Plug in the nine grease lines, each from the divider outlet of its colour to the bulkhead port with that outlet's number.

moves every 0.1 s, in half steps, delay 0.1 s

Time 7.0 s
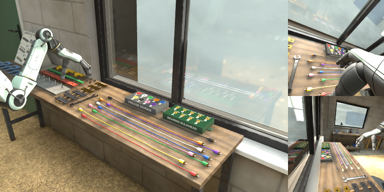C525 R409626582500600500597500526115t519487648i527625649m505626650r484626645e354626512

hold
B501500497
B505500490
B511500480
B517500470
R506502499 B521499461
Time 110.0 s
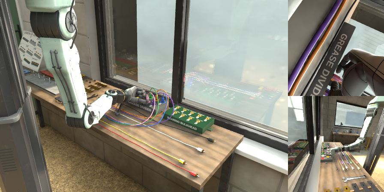C525 R510672600597524506494502600015t522532629i523580631m508552584r486550572e437634485

Rm499501504r500499506
R498500499r500499504
R496500499r500499502
R484498498500502500500m500500501
R470492498500504500500
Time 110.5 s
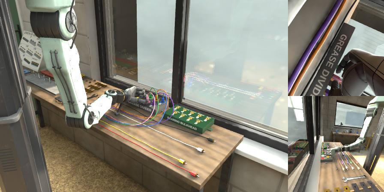C525 R509672600597524506494502600012t522535628i523579631m507553589r486549579e437634485

R455478494503510507500
R444464492505518514500
R455450484509532521500
R472442474512544528500
R490442463514554535500
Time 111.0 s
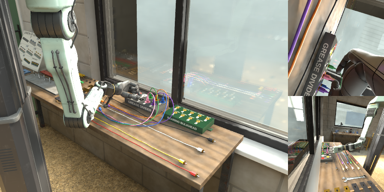C525 R498663596593536489513496599012t522535628i523579631m508552589r486548579e434634486

R510446448519564539500
R531452434526570539500
R543462420530572534500
R552474412532572531500
R560482407533574526500
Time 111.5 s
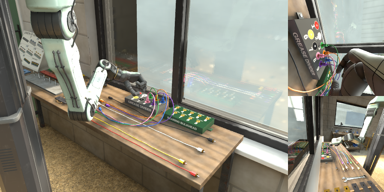C525 R502652578556570456568490572012t522535628i523578631m508552589r486548579e436632495

R565488404535574520500
R567494401537576514500
R567500398537576510500
R567506398536576504500
R570510397536576499500
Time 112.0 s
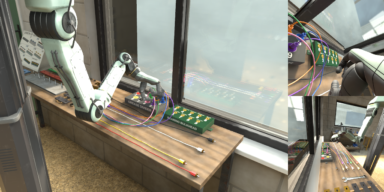C525 R517652551513592463599489507012t522535628i523578631m508552589r486548579e445631495

R570514397532578494500
R567518401530578490500
R566522402528578486500
R566526402526578482500
R567528405522578479500
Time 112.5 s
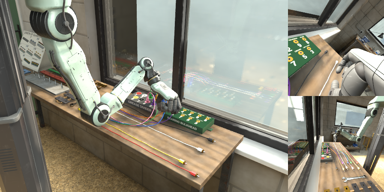C525 R535657526502599489577491437012t522535628i523578631m508552589r486548579e452631489

R564532408519580477500
R562536414514580473500
R559540422512578474500
R555544431508574476500
R550544442505568476500
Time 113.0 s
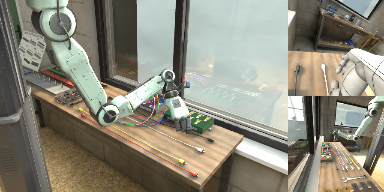C525 R553667503521598498512495401012t522535628i523579631m508552589r486548579e462630487

R538542458504558481500
R527536473503546485500
R519530484503532490500
R510520493500520493500
R504508498500510497500
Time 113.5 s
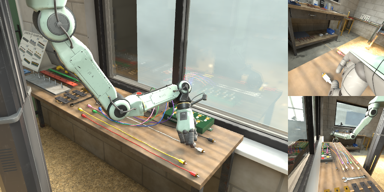C525 R562677494532594489467500405012t522535628i523579631m508552589r486548579e474624489

hold
hold
R514510495500512500500i500499500
R527518490502526501500
R529524491502524501500
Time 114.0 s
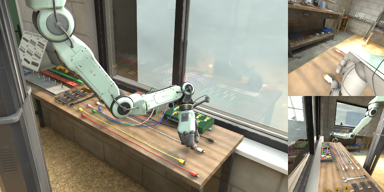C525 R564679493531594486459500409012t522535628i523578631m508552589r486548579e478622490

R520528492500516500500
R509522494500508500500
R501514498
R500508500
R500504500500500500500
